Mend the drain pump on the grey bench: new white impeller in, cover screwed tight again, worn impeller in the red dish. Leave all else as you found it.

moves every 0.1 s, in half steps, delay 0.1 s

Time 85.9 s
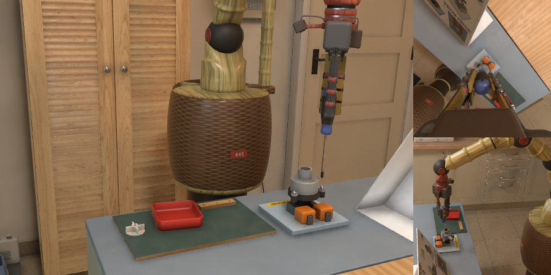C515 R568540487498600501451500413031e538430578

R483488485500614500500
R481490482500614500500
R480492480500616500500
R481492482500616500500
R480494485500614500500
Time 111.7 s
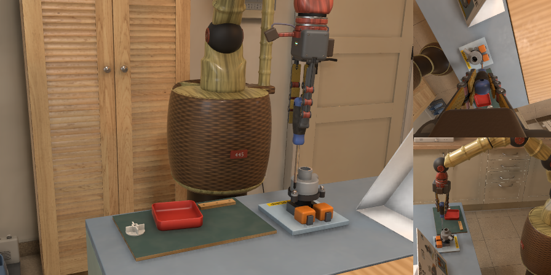C515 R552546482497600500486500401031e533432575

R496496498500618500500
R496496498500618500500
R496496501500618500500
R494496502500616500500
R494496502500616500500
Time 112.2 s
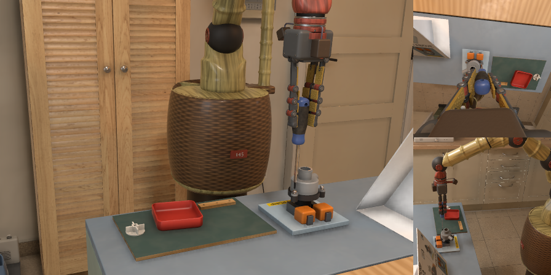C515 R551546481499600502405500468031e532433574

R494496502500618500500
R495496504500618500500
R495496504500618500500
R497496505500616500500
R497496505500616500500
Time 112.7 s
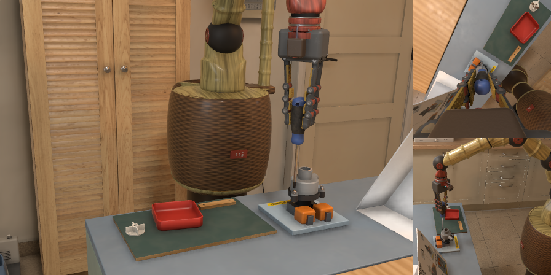C515 R550546481502600502429500571031e530432574

R498498504500618500500
R499498506500614500500
R499500506500592500500
R499502506500568500500
R498504504500536500500
